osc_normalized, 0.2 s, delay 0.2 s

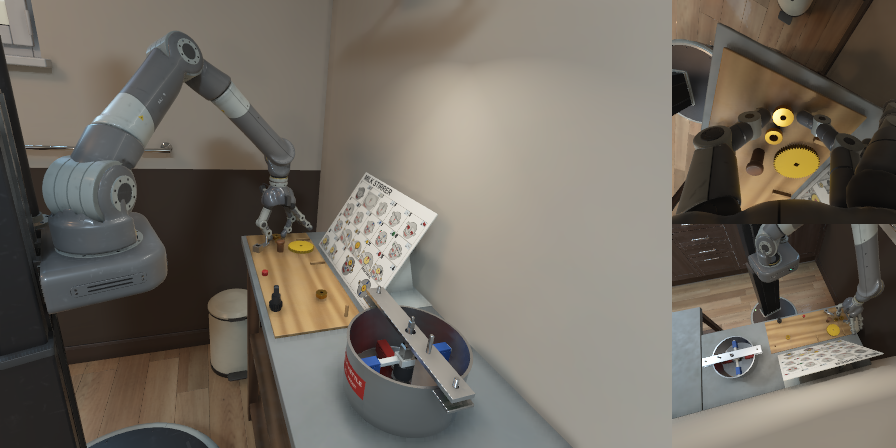R 582 241 32, 0 0 -100, 100 9 0, 35, tips 0 -31 176, 30 124 157, 0 28 178, -30 122 159. Camera 24 -788 525, 58 73 -36, 80 -59 9

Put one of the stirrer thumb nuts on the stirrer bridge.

[0.000, 0.000, 0.000, 0.000, 0.000, 0.000, 0.87, 0.000, -0.046, -0.005, 0.000, 0.000, 0.000, 0.000, 0.035, -0.006, 0.000, 0.000, 0.000]
